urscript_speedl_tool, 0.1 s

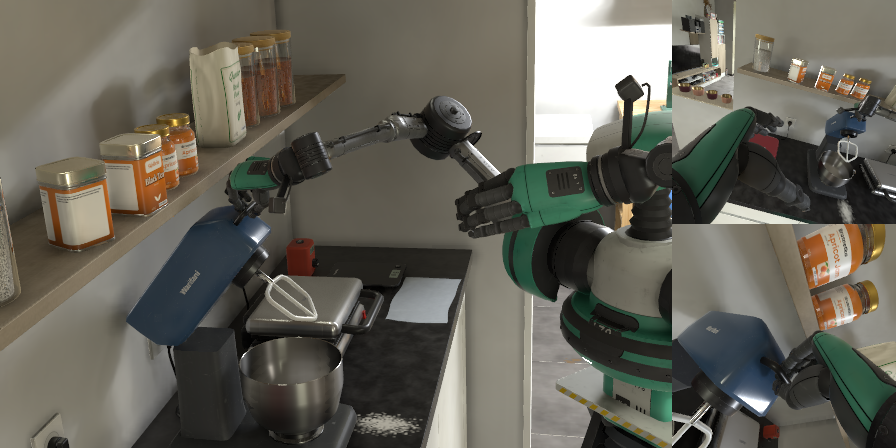R -191 479 1545, -15 80 58, -91 -34 22, 2, tips 16 37 124, 19 51 123, 4 57 125, -13 58 121, -28 55 109. L 196 345 1064, -30 59 75, 95 18 25, 96, tips 15 12 123, 21 -106 124, 4 -106 125, -13 -107 122, -28 -104 102. Camera 972, -2 32 95, 100 6 0

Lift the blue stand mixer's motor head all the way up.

speedl(in_tool([0.000, 0.000, 0.000, 0.00, 0.00, 0.00]), a=5) # right
rq_move(231) # right
set_thumb([0.003, -0.057, -0.006]) # right
set_index([0.006, 0.044, 0.001]) # right
set_middle([0.000, 0.034, 0.001]) # right
set_ring([0.000, 0.040, 0.000]) # right
set_little([0.000, 0.046, 0.000]) # right
speedl(in_tool([0.000, 0.000, 0.000, 0.00, 0.00, 0.00]), a=5) # left
rq_move(0) # left
set_thumb([0.000, 0.000, 0.000]) # left
set_index([0.000, 0.000, 0.000]) # left
set_middle([0.000, 0.000, 0.000]) # left
set_ring([0.000, 0.000, 0.000]) # left
set_little([0.000, 0.000, 0.000]) # left
